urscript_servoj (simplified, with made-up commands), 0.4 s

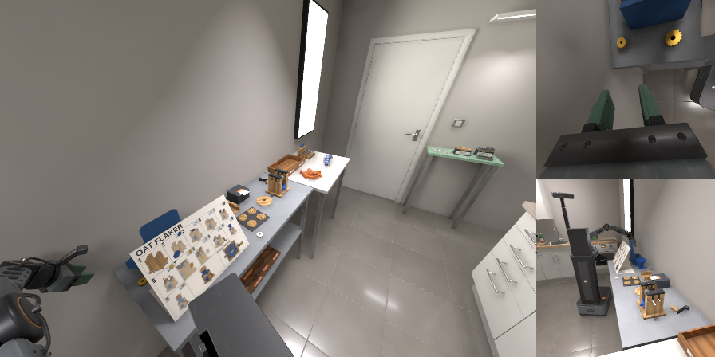R joints 74 57 60 -39 55 -72, 147 -643 146, -43 -36 -83, -37 91 -21, 40. Torso joints 577. Base. Head -130 29. Camera -118 97 772, -56 -67 -49, -77 64 0
servoj([1.2869, 0.9945, 1.0452, -0.6787, 0.9524, -1.2526])
rq_move(147)
set_torso([0.577])
set_base([0.000, 0.000, 0.0000])
set_head([-2.2654, 0.5091])

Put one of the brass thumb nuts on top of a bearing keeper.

servoj([1.3599, 1.1463, 1.0573, -1.1408, 0.7714, -1.2618])
set_base([0.000, 0.000, -0.0001])
